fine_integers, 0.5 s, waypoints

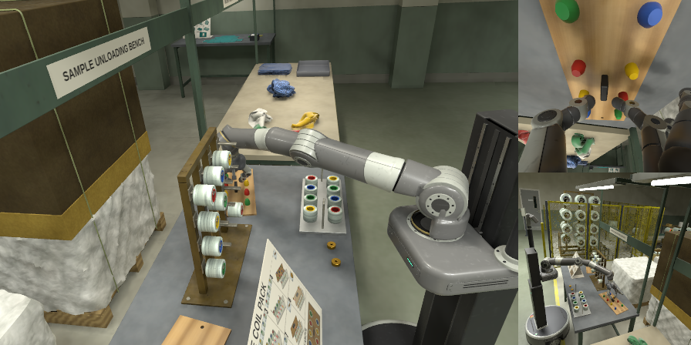R 615 -639 69, -1 -40 -91, 100 -3 0, 28, tips 0 -29 175, 30 122 159, 0 23 177, -30 118 163. Base. Camera 591 766 902, -5 -87 -50, -99 9 -5
61541,-63853,6903,20245,19625,-4260,2795,0,-2861,17488,3034,12228,15876,0,2263,17677,-3034,11810,16269,0,0,0

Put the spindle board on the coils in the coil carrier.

61591,-63857,3964,20165,19654,-4230,3604,0,-3108,17561,3034,12450,15730,0,2835,17827,-3034,12125,15956,57,-3,10
